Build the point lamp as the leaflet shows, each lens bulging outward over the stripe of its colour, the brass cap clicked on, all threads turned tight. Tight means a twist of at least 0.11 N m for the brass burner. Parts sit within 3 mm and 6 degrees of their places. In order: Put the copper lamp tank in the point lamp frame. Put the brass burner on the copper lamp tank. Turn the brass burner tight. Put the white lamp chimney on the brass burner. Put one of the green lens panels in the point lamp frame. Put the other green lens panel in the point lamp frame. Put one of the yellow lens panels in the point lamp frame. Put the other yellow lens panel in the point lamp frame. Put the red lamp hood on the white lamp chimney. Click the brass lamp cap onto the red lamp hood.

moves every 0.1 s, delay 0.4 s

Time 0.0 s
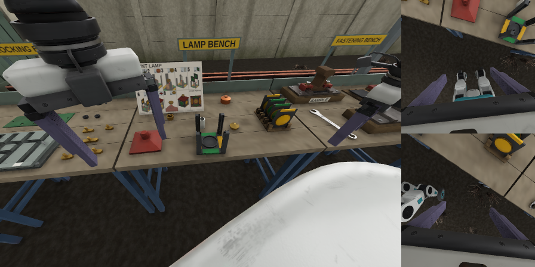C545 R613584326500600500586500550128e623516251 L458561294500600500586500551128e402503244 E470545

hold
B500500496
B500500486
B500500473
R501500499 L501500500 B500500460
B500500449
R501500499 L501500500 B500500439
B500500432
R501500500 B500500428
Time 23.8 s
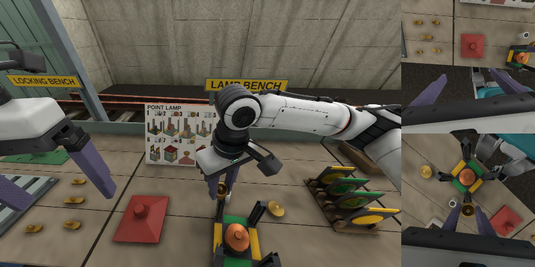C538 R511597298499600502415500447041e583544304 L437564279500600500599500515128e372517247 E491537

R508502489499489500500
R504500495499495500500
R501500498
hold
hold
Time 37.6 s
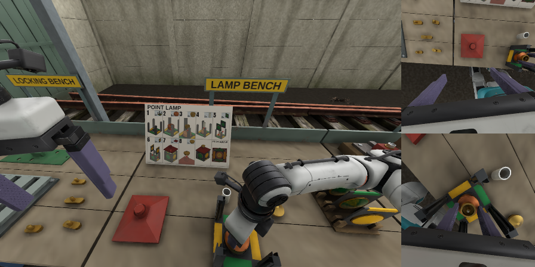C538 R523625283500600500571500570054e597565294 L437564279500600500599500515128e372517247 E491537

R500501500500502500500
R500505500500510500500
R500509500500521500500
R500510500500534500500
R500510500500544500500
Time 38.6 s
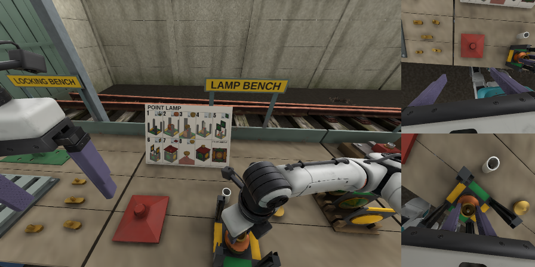C537 R524625283500600501591500542041e597568293 L437564279500600500599500515128e372517247 E491537

R500509500500549501500
R500509500500542500500
R500509500499532500500
R500509500499519500500
hold
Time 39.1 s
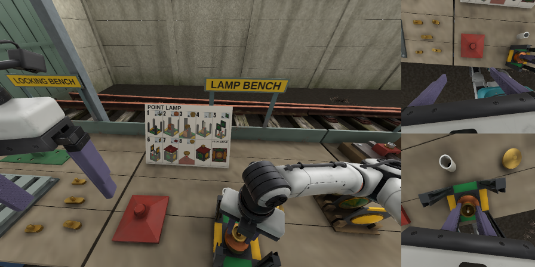C537 R524625283500600500589500455041e597571292 L437564279500600500599500515128e372517247 E491537

R500509500500503500500
hold
hold
R500505500
R500502500499501500513
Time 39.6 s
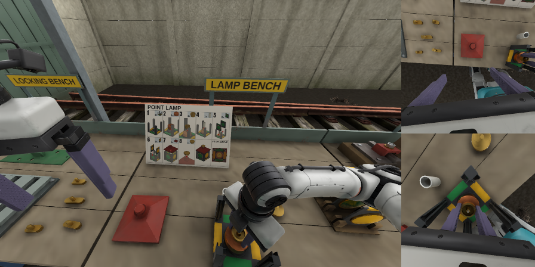C537 R523625283500600500552500414041e596574291 L437564279500600500599500515128e372517247 E491537

R500501500
R500501500500501500500
hold
hold
hold
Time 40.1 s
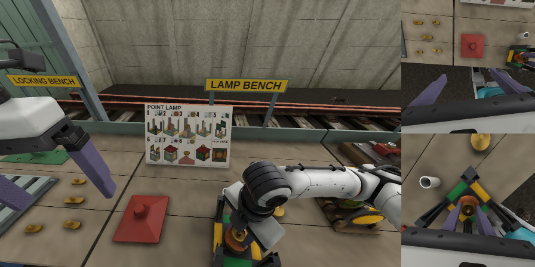C538 R523625283500600500551500414041e596574291 L437564279500600500599500515128e372517247 E491537

R500499500
R500493500
R500485500e499488506
R500472500e499471513
R500460500e499455517
R500454500e499446515
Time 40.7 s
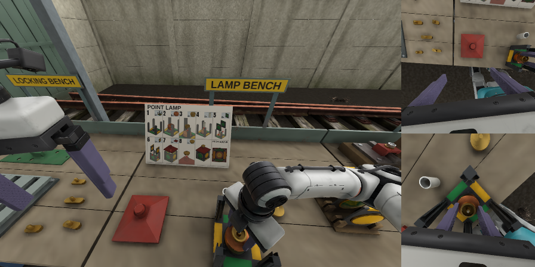C538 R523625283500600500550500414054e596574291 L437564279500600500599500515128e372517247 E491537

R500456499e501445509
R500468499e501456504
R500481500e502472500
R500491500e501489500
Re500496500 Le499496499
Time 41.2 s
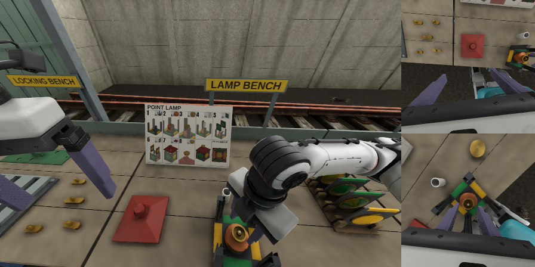C538 R524608283500600501550501414054e596556297 L437564279500600500599500515128e372517247 E491537

R500501500
hold
hold
hold
B496500495
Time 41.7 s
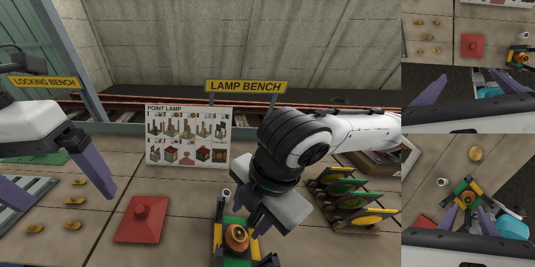C538 R523599282500600500550500414054e596544298 L437565279500600500599500515128e372517247 E491537

B483500481
R501500499 B469501466
B463501459
L501499498 B469501465
B484501481
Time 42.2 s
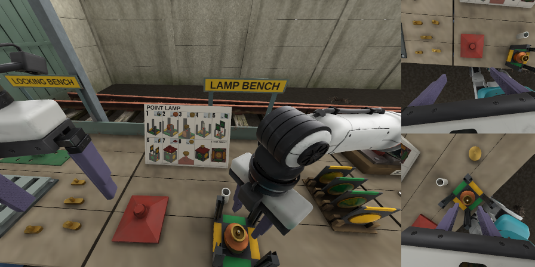C538 R524599282500600500550500414054e596543298 L437565279500600500599500515128e372517246 E491537

R498501503
hold
hold
hold
L500500499
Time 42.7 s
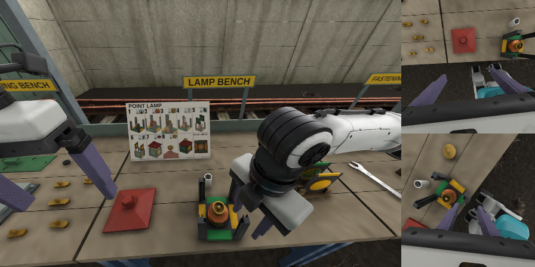C537 R523599283500600501550501414054e596544299 L437565279500600501599500515128e372517248 E491537

hold
hold
hold
R497499507500498500496
R493498517500496500500
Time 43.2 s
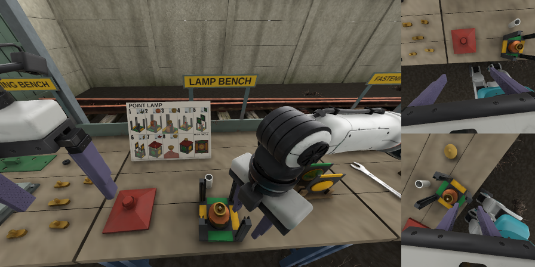C538 R523599283500600500550500414054e596543298 L437565279500600500599500515128e372517247 E491537

R488494532500492500500
R483489544500488500500
R479486552500486500500
R478487556501485500500e478486510
R477495558502485500500e475485510
R478505557502486501500e473496510
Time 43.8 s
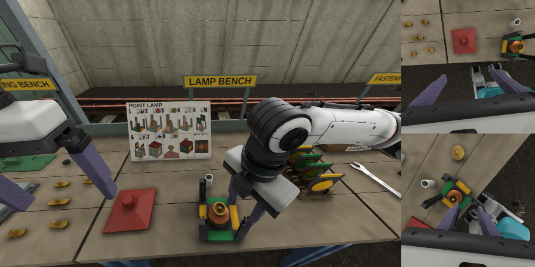C538 R521597290500600500556500417054e594543299 L437565279500600500599500515128e372517247 E491537

R481523548501488501500e478507508
R486540537501490500500
R491550525502494500500
R495553514502497501500
R497542506501498501500
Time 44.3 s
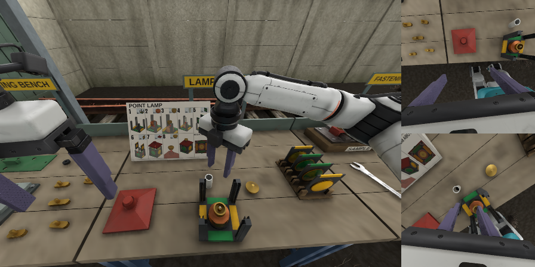C538 R510593317500600499575499433050e581540305 L437565279500600500599500515128e372517247 E491537

R499527501
R500512500
R500504500
hold
hold
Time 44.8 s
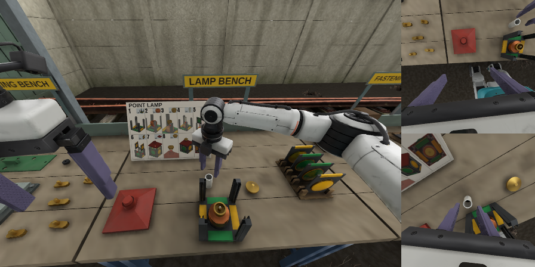C538 R504616332500600499583499444050e575550307 L437565279500600500599500515128e372517247 E491537

R500505500
R500511500
R500520500
R500526500
R500523500
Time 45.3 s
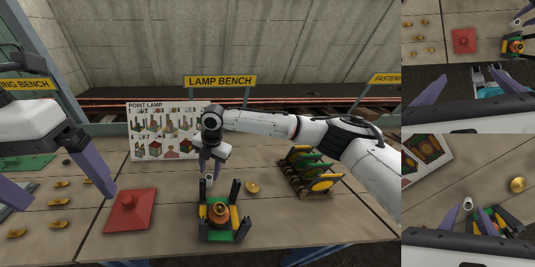C538 R504621332500600500583500444050e575552306 L437565279500600500599500515128e372517247 E491537

R500516500500500500477
R500508500
R500503500
Re501497500
hold
